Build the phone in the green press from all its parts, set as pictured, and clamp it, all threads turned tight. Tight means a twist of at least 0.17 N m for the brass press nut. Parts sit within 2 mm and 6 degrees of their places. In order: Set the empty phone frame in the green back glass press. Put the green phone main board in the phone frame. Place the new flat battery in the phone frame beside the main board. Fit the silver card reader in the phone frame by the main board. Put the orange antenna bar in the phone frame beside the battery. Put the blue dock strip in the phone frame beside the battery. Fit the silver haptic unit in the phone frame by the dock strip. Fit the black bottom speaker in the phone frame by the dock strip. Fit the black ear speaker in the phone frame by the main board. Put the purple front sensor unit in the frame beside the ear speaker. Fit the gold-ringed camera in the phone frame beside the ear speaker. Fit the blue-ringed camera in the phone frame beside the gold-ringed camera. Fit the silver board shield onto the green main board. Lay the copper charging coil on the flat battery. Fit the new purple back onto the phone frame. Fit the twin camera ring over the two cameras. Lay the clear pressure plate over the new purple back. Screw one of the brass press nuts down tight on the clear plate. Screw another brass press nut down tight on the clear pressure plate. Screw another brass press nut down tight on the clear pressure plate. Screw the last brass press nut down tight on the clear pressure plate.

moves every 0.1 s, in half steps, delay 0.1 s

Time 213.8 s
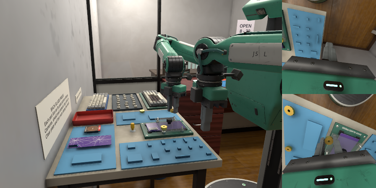C516 R534580457499600499571500430024e534506549 L545561374499600500516500401000e602507301

R507498480501430502500e488512478
R503502489500454500500e492510486
R503508495500474500500
R502510499
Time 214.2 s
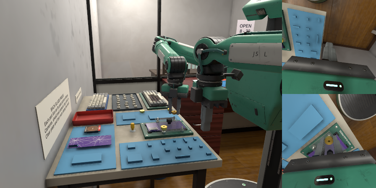C516 R535580453499600500594501467024e531509544 L545561374499600500516500401000e602507301

R502510501500496500500
hold
hold
hold
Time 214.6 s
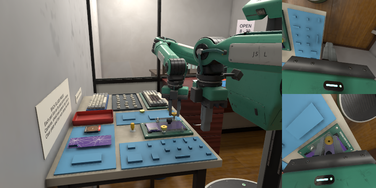C516 R535582453499600500595501470024e531510544 L545561374499600500516500401000e602507301

hold
hold
R503500503
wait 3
R501506502
R501512502500508500490
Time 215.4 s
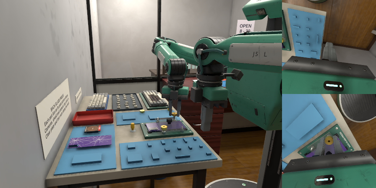C516 R535582453499600500595501470024e531510544 L545561374499600500516500401000e602507301

R501510502500546500500
R502502501500588500500
R502500501500610500500e503482497
R502500501500614500500
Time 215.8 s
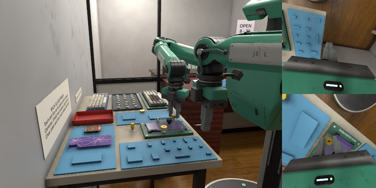C516 R535584453499600500575500433024e530510544 L545561374499600500516500401000e602507301

R502500501500616500500e505480495
R502500501500616500500
R503500503500616500500e505480497
R503500503500614500500
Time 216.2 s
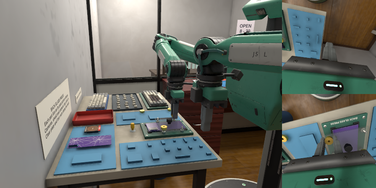C516 R535584453499600500501500400024e532506543 L545561374499600500516500401000e602507301

R501500504500614500500e506478492
R501500504500614500500
R501500504500616500500
R501500504500616500500e508476490
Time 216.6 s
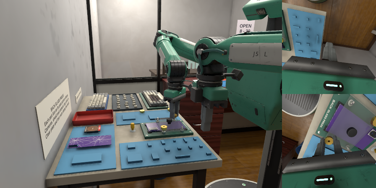C516 R535584453499600500427499432024e533501542 L545561374499600500516500401000e602507301

R501500504500616500500
R501500504500616500500e510474489
R501500504500614500500
R501500504500614500500e510472485
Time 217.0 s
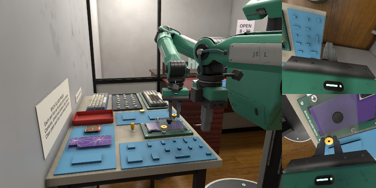C516 R535584453499600499400499510024e535496540 L545561374499600500516500401000e602507301

R501500504500616500500
R501500504500616500500
R501500504500614500500e514468482
R501500504502614499500
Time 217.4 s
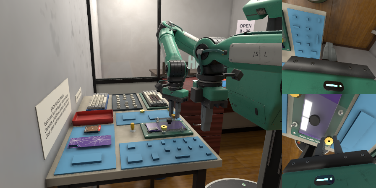C516 R535584453499600499440500580024e537490537 L545561374499600500516500401000e602507301

R501500504502614499500
R501500504500616500500e519464476
R501500504500616500500
R501500504500616500500
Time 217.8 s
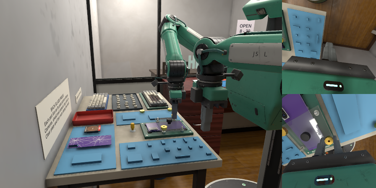C516 R535584453499600499519501598023e541482533 L545561374499600500516500401000e602507301

R501500504502612499500
R499500504502598499500
R499500504501562502500
R501500504501516502510
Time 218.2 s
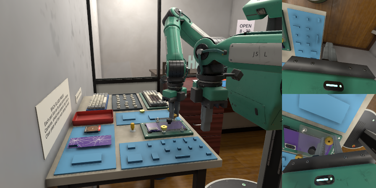C516 R535584453499600500581501559023e545474527 L545561374499600500516500401000e602507301

R501500504500456500508e490514509
R503500503500410500500
R502498501500388500500
R502498499500384500500
